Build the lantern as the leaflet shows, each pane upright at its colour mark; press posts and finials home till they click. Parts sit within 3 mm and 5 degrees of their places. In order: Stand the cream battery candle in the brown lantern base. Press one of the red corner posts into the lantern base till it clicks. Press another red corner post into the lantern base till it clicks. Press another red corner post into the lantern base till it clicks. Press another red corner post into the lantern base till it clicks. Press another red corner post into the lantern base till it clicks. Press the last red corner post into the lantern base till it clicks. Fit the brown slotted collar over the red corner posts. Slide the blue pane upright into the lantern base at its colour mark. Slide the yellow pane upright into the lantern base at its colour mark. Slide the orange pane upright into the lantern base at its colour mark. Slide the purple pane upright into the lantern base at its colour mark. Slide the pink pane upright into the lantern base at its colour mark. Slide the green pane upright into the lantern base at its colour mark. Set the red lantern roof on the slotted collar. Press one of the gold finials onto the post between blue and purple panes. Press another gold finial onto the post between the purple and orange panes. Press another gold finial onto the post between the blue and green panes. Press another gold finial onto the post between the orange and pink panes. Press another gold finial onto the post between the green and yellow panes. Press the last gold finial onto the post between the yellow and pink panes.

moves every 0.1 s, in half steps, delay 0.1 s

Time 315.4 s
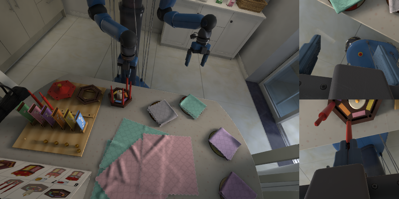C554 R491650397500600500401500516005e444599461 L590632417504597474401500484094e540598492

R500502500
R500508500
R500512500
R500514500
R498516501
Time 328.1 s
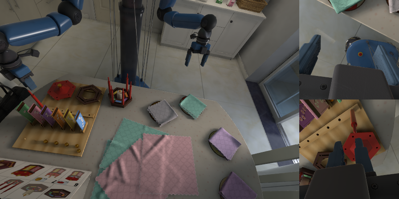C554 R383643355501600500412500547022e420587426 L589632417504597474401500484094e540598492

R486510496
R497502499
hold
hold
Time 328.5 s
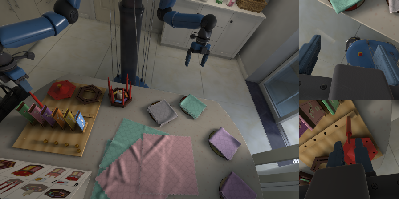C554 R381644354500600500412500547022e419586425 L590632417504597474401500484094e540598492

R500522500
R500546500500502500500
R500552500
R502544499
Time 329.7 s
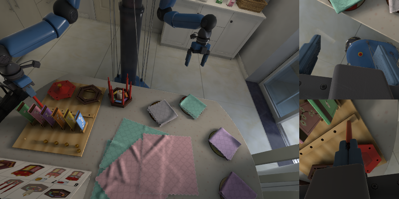C554 R381655354500600500412500548005e419586424 L590632417504597474401500484094e540598492

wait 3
R500486500
R505472503
R524472511500498500500
R547476523
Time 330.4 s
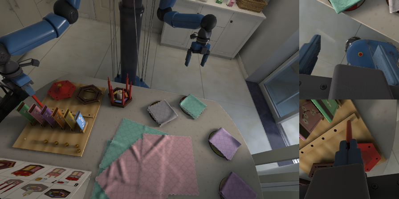C554 R381652354500600500412500548005e419586425 L590632417504597474401500484094e540598492

R569480533500496500500
R588486539500494500500
R596490545500494500500
R596492545502496499500
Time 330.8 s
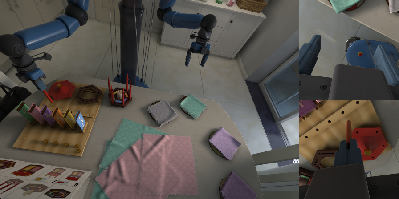C554 R399648362499600500410500544005e430594438 L590632417504597474401500484094e540598493

R595492543502496499500
R595492543499494498500
R595492543499494498500
R595490543501496497500
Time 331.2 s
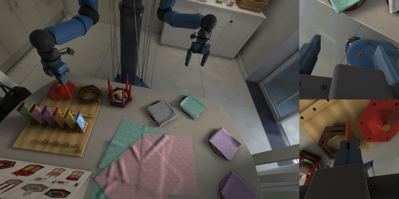C554 R417646371499600500409500541005e437597449 L590632417504597474401500484094e540598493

R596490545502496499500
R596492545502494499500
R595492543501494497500
R595492541499494498500
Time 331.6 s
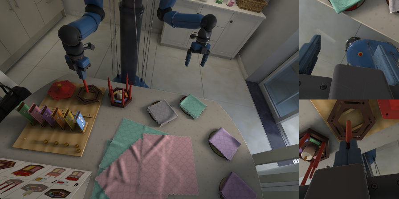C554 R438644381499600500407499538005e441599460 L590632417504597474401500484094e540598492

R595492543
R597490543501496497500
R595494541501494497500
R588502539
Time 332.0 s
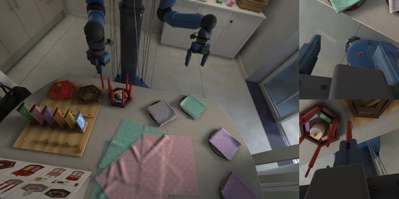C554 R462642392500600500406500534005e440599468 L590632417504597474401500484094e540598492

R568514531499496498500
R546526519
R526536509502498499500
R511538503
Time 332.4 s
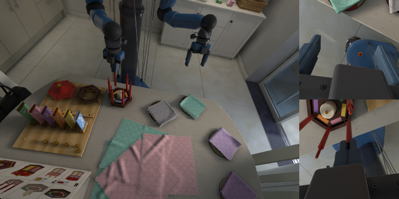C554 R474645398500600500405500531005e439599469 L590632417504597474401500484094e540598492

R504522501
R500506500
hold
hold
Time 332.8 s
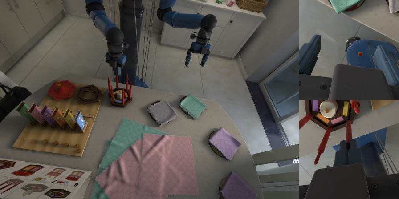C554 R476650399500600501405500531005e439599469 L590632417504597474401500484094e540598492

R500504500
R501510497
R501514497
R500514500
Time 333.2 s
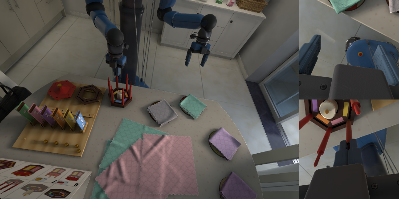C554 R476651399500600501405500531005e439599469 L590632417504597474401500484094e540598493

R500516500
R500518500
R501518502
R499524503
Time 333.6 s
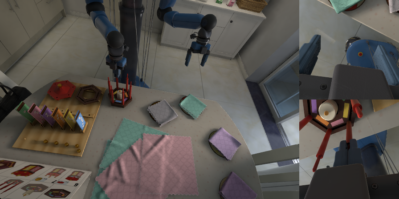C554 R476654399500600500405499531005e439599469 L590632417504597474401500484094e540598492

R498524501
hold
hold
R500508500
